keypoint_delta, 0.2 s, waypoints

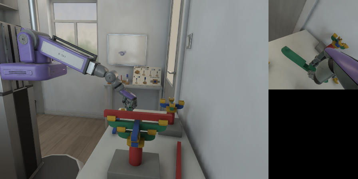R -16 325 859, 0 100 0, 100 0 -5, 11, tips 15 34 121, 23 60 122, 7 60 123, -8 29 65, -17 31 57. Base. Camera 1149, 1 23 97, 100 -4 0

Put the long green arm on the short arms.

R503497499511501499489501500t502517494i499492498m499492497r500500498l501500501 B500500500
